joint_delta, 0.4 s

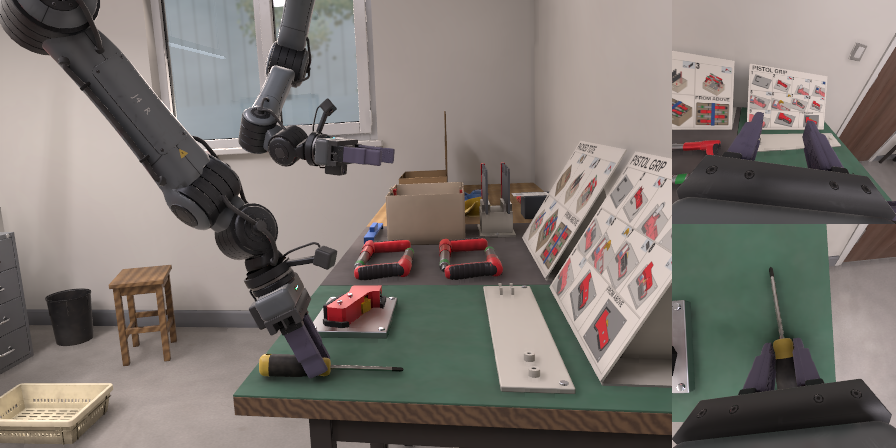R joints -6 39 -60 74 5 -20 -136, 249 -258 21, 38 15 -91, 36 -93 0, 27. L joints -30 20 -64 92 71 20 -160, 215 110 282, 99 -1 -14, 0 -100 2, 56. Torso joints 728. Base. Camera 632 -926 350, -45 88 -17, 90 44 -6

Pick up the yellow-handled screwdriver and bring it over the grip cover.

R492524503548499476506490 B500500500
